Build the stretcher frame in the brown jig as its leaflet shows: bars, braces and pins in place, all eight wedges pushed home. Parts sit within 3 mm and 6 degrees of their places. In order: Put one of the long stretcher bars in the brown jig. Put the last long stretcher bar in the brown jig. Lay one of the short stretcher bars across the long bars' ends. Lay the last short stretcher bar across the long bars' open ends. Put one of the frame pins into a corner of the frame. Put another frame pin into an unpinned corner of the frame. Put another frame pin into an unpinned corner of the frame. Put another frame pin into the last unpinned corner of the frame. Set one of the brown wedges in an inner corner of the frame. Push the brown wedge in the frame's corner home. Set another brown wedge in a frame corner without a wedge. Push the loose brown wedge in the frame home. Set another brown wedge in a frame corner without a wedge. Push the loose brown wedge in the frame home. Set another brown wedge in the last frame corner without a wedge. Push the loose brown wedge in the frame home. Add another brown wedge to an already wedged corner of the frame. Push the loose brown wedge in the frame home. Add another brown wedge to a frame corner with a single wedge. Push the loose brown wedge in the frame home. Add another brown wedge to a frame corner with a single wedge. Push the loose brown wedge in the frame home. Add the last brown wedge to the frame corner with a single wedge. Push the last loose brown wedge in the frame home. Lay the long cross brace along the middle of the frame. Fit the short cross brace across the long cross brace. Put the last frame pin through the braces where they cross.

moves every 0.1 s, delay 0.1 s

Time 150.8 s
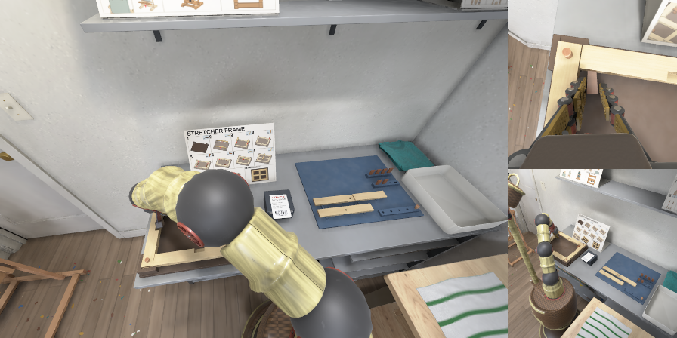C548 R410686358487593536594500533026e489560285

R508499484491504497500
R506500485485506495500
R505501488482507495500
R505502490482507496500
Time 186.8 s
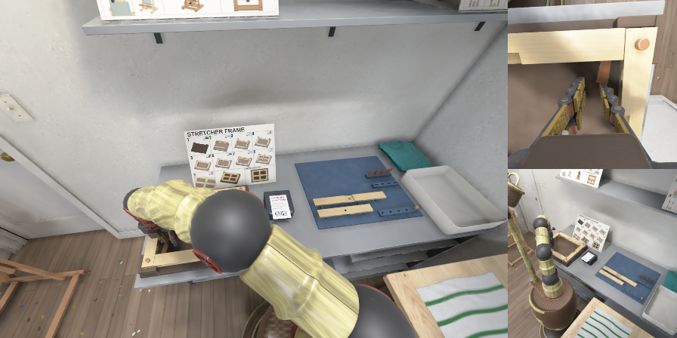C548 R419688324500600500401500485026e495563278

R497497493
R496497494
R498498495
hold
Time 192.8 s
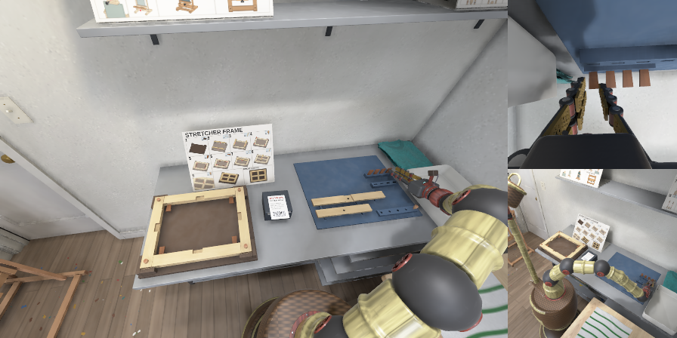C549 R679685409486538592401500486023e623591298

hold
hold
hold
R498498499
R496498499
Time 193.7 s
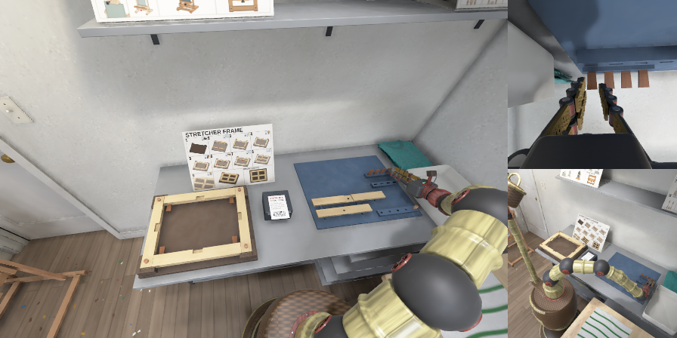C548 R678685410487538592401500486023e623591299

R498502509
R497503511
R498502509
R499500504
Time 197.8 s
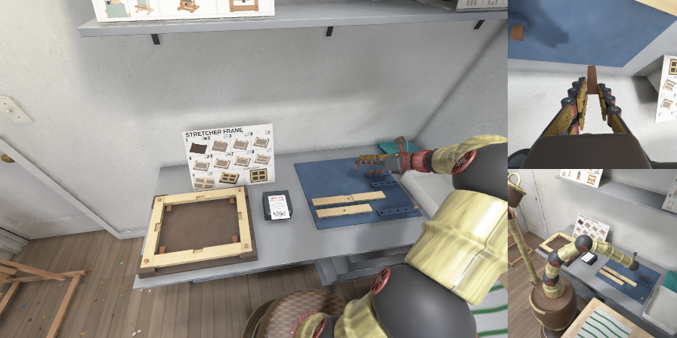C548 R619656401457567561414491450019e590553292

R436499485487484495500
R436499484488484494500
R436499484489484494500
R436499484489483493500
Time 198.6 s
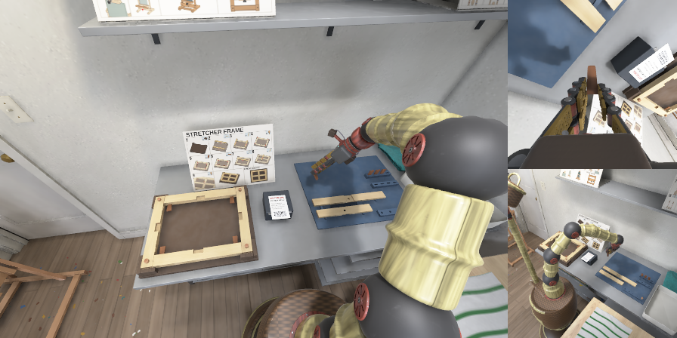C549 R561656387459591511445485418019e561543292

R438498485495482488500
R439498485496482488500
R440498485497482487500
R440500486498481486500
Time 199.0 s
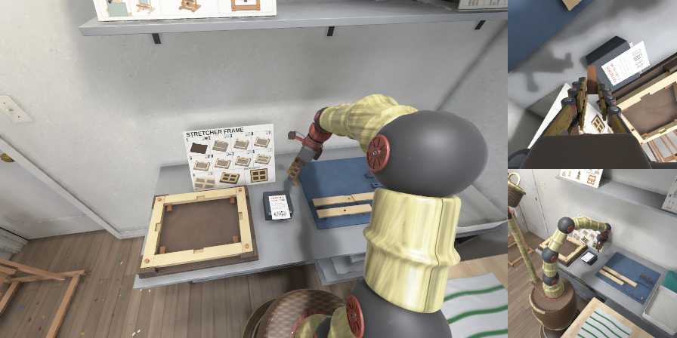C549 R535656381477597495466487407019e547541291

R440502486499481486500
R440505486500482487500
R441508486501482487500
R442511486502482486500
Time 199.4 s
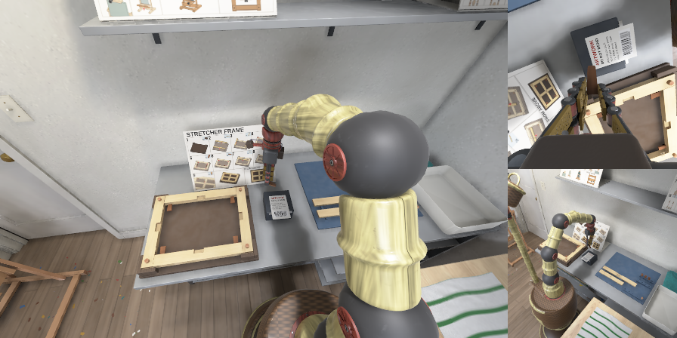C549 R508658375502600491491491401019e532543292

R443515487503483487500
R444518487504483487500
R445520487505483488500
R447522488505485489500
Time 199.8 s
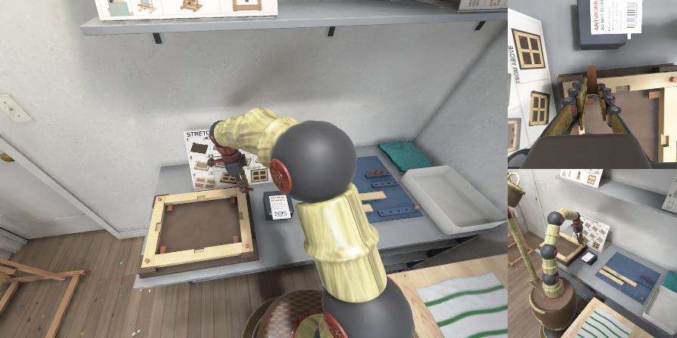C549 R483666370525597499515495401019e514549294

R460526490505488491500
R474529493504492495500
R489527497502496499500
R498522499
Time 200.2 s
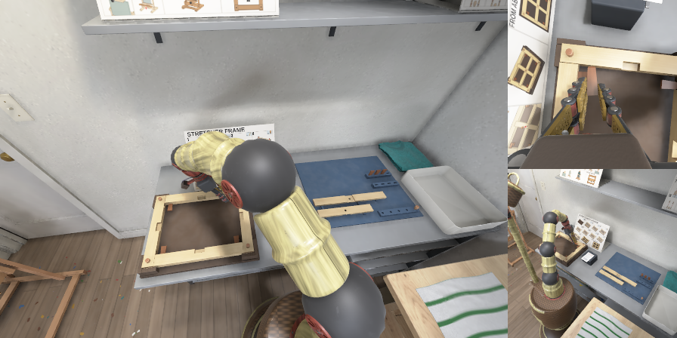C548 R469676367536593509530498405019e504555295

R502512499
R502502499500500500500
hold
hold
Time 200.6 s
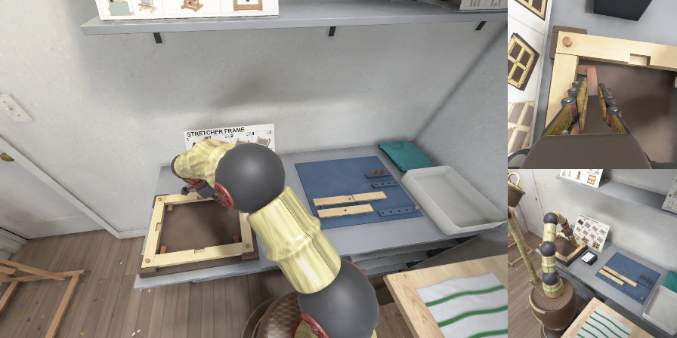C548 R468683367536593510531498405019e501558297

hold
hold
hold
R503499499
hold
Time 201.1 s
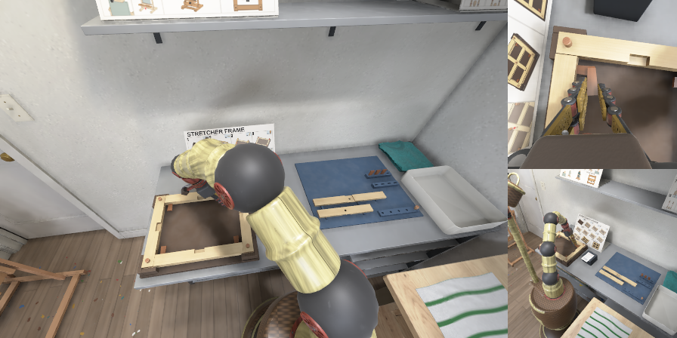C548 R468683367536593510531498405019e501558297

hold
hold
R501498500
R503499501501500500500
R505500502501499500500
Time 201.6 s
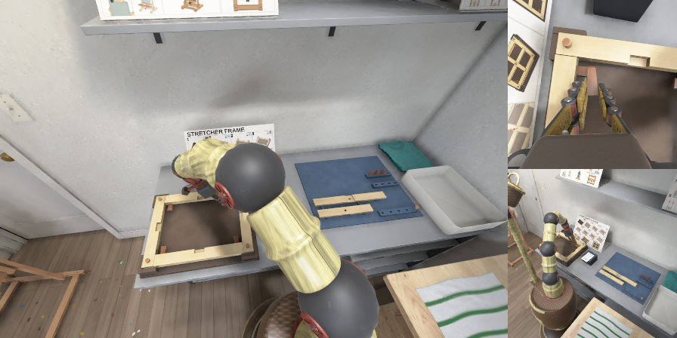C548 R468683367536593510531498405019e501558297

R506500502501499500500
R506500502
R506500502501500500500
R506500501
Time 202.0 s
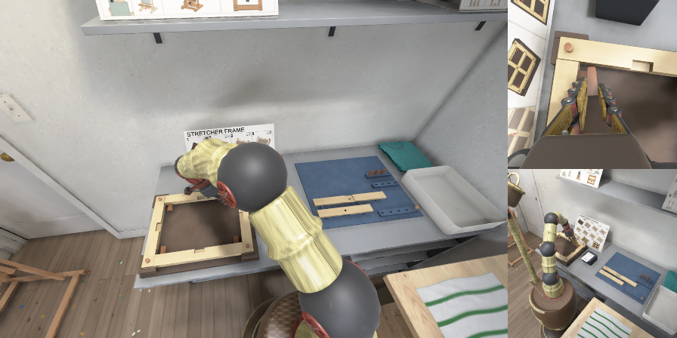C548 R470684368536592511532499405019e502558297

R506499500
R506498500
R506498501
R507498501
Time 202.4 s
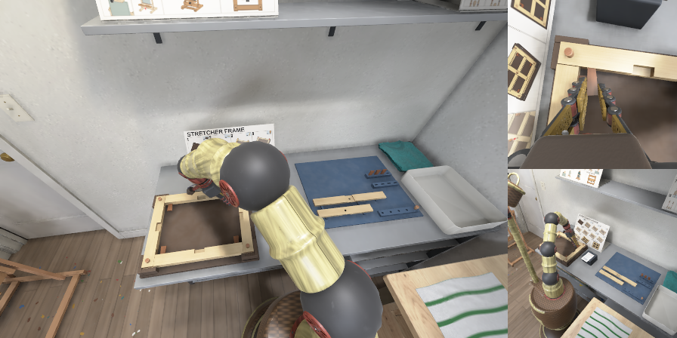C548 R473684369536592512532500405019e503558297

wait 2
R501498499
hold
R501498499500500500510
R501498499500500500507
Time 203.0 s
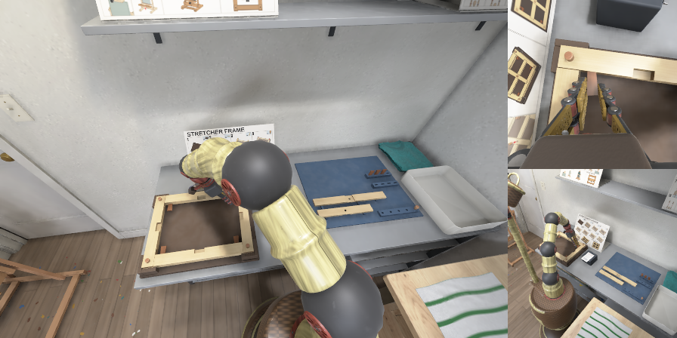C548 R474684369537592512532499405019e504557297

hold
hold
hold
hold
hold
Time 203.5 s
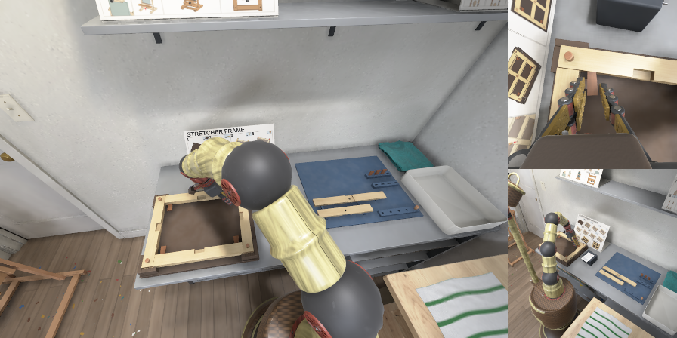C548 R474684369537592512532499405026e503557297

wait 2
R496499496500501502500
R489499493499501504500
R485499493497503510500
R485500495495505516500
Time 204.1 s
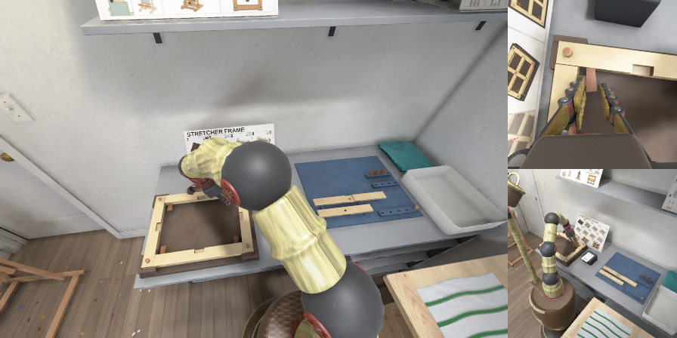C548 R470685368533594510530500405026e504557297

R490500495495507518500
R493500494496507518500
R497500493497508515500
R501499491498508512500
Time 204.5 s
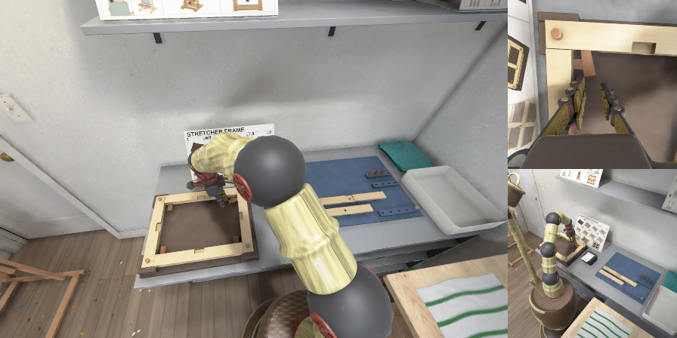C549 R465685365509600502521500402026e511554296

R506498494499506507500
R510498498
R510498502
R508497503
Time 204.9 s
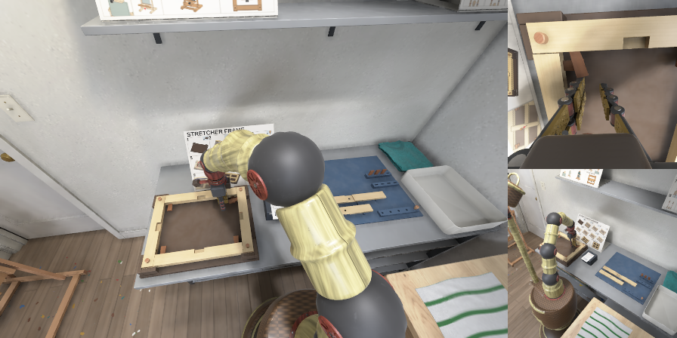C548 R468685364500600500514500401026e514552296

R508497504
R508498504
hold
R504499501500500500500
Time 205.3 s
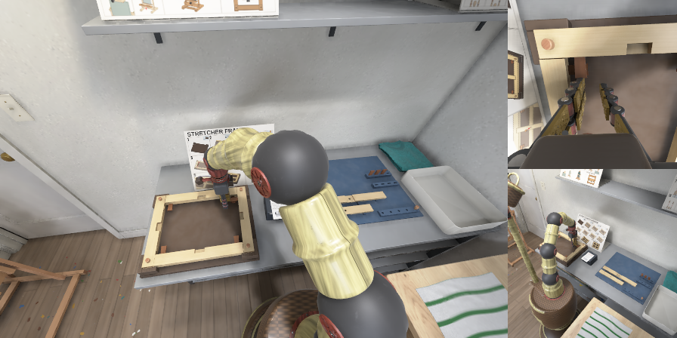C548 R469685366500600500515500401026e515552297

hold
hold
R499490497500501499497
R496480495
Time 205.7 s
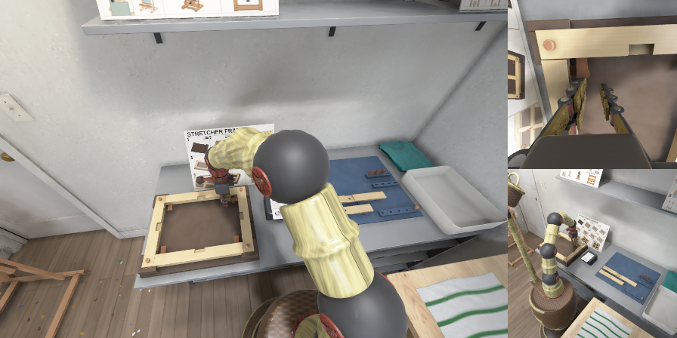C548 R470684366500600500515500401026e516551296

R497469496500501500500
R504465499499502501500
R521467504499506504500
R539472507498510507500
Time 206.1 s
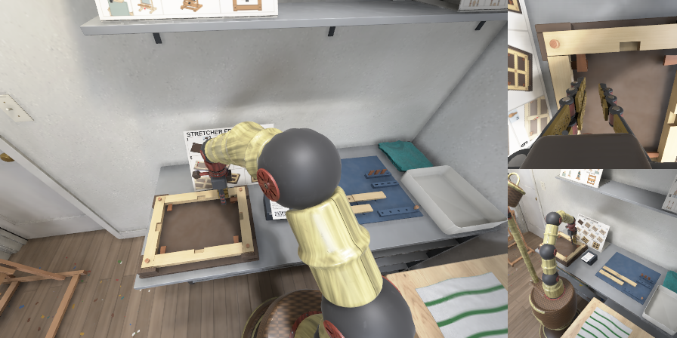C548 R470672366498600500512500401023e521546291

R552475509497513509500
R557476510497515510500
R559480510498516510500
R559483510499516510500
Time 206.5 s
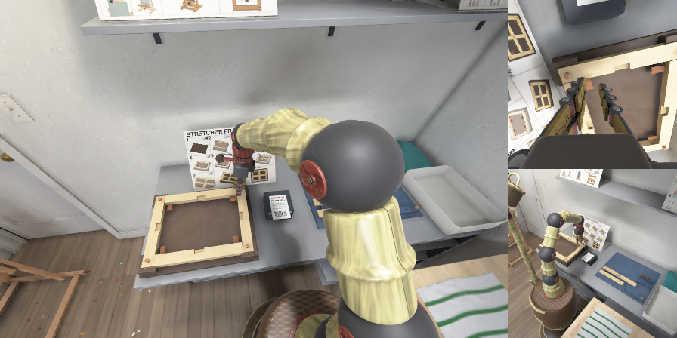C548 R492662370484599498491496400023e536540286

R560486511499516511500
R561488512500517511500
R562492512501518510500
R562495511501517510500
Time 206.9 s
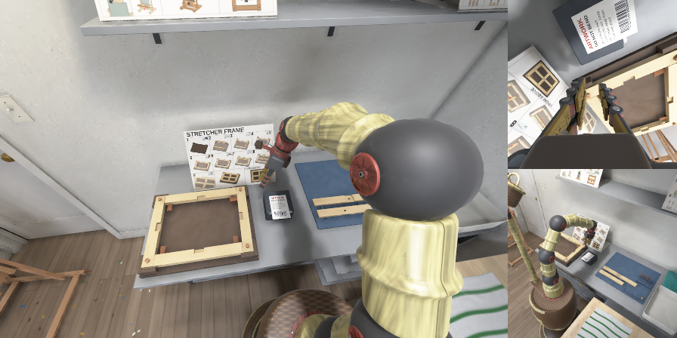C548 R518657376467594504468492406023e548538283

R562497512502517510500
R562498512503517509500
R562499511504517509500
R562498512505517509500
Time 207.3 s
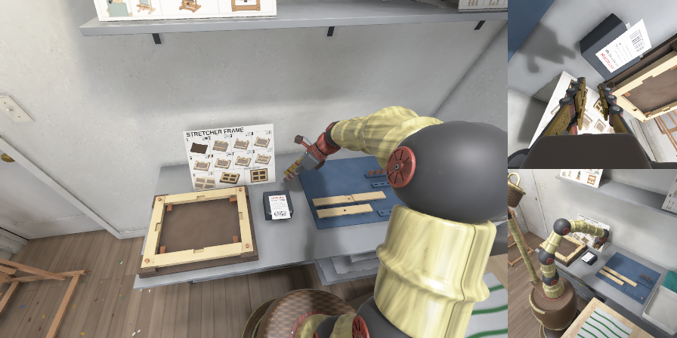C548 R541656380456588515449489415023e556539283

R562498512506516508500
R561499512507516507500
R561500512508516506500
R561499512509515505500
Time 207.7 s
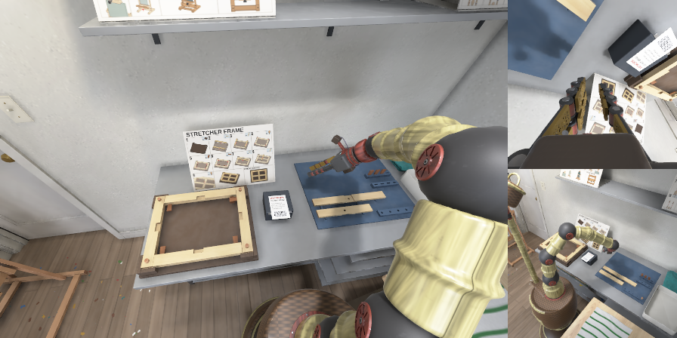C548 R571656387450578537429487431023e570543284

R561498512509515505500
R561499512509514504500
R561499513510514503500
R561499513511513502500
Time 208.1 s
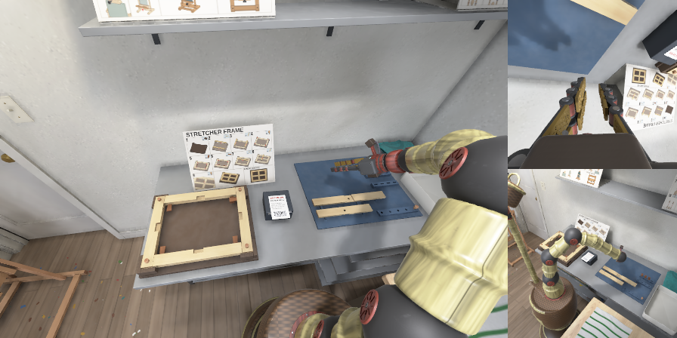C548 R599655393454568557417489446023e581548286

R560501513511513502500
R560504512510513501500
R559509512510512501500
R558513513510512500500
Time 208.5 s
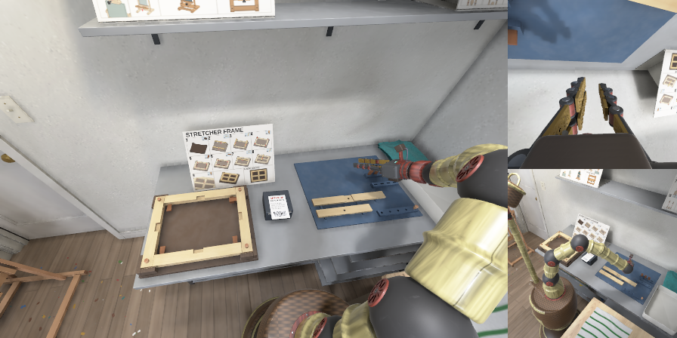C548 R622657398463558572409493459023e590553288

R557519512509512500500
R555523512508511499500
R554527511508510499500
R551529511508510499500
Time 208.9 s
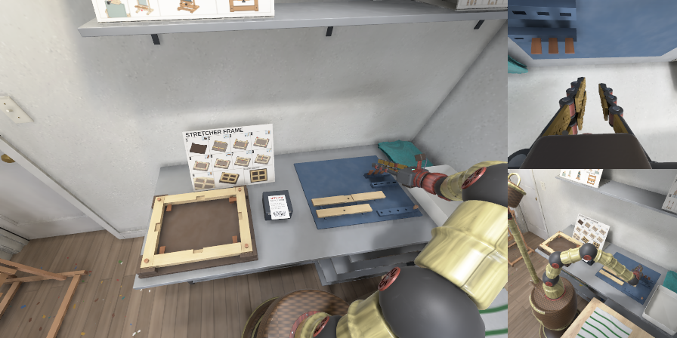C548 R651666404476546585403497475023e608570293

R545531510507509499500
R537530508506508499500
R521527505
R506522502501503499500
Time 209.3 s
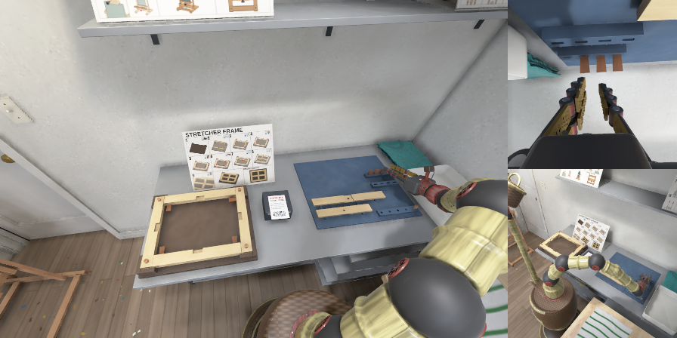C549 R670680407486538592401499486023e618585297

R498512501
hold
hold
hold
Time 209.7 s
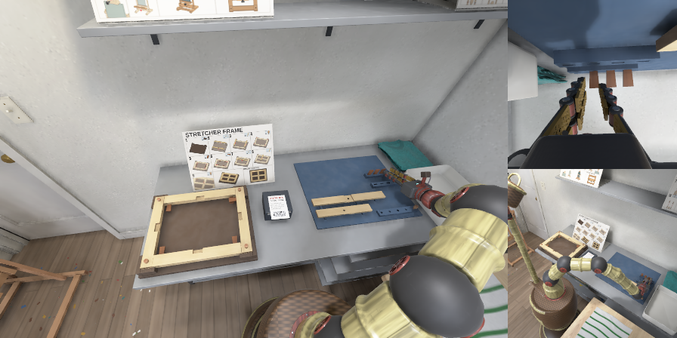C549 R671684408488538592401500487023e618587297

hold
hold
R498498499
R496498499
hold
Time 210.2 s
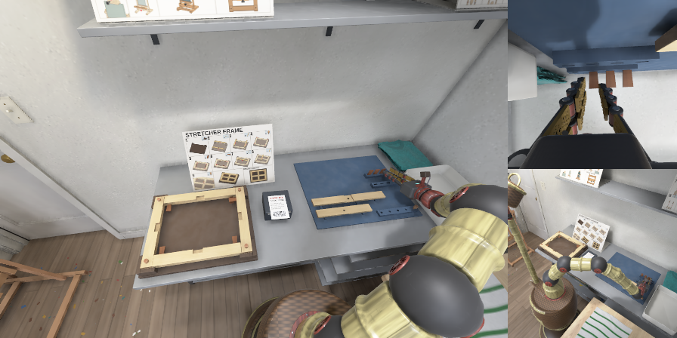C548 R671685408488538592401500487023e618587298

hold
hold
R499500504
R498503510
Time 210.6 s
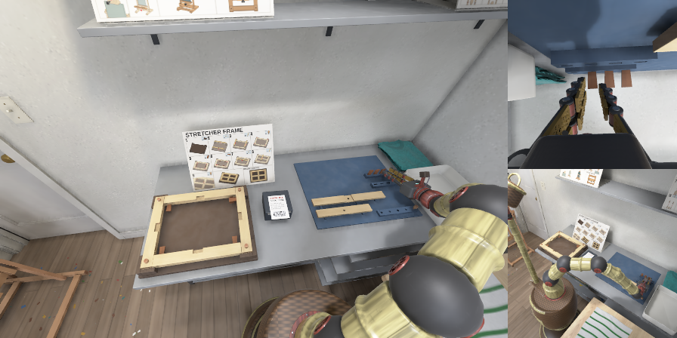C548 R670685408488538592401500487023e618587298

R497504512
R497503510
R498500505
hold
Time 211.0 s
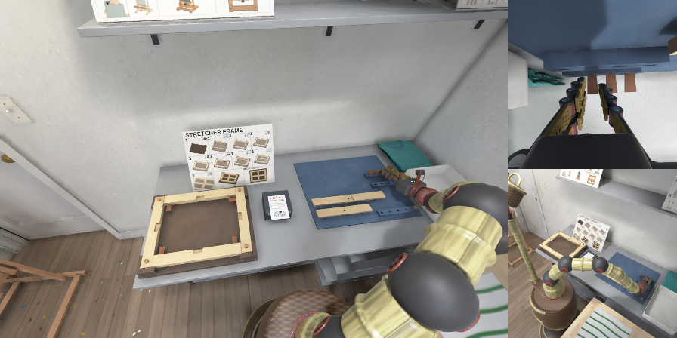C549 R670687413488538592401500487023e618590301

hold
hold
hold
R500498499
hold
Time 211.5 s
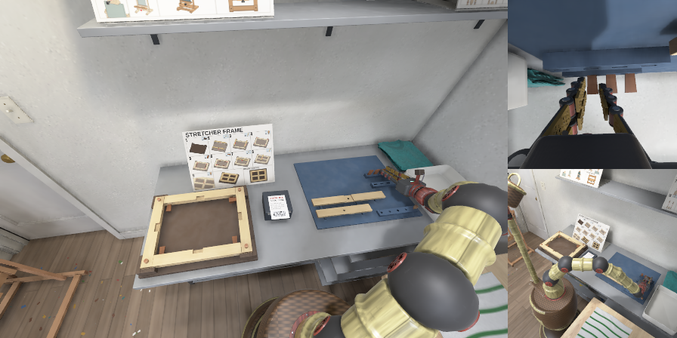C549 R670687413488538592401500487023e618590301

hold
hold
R499498499500500500477
hold
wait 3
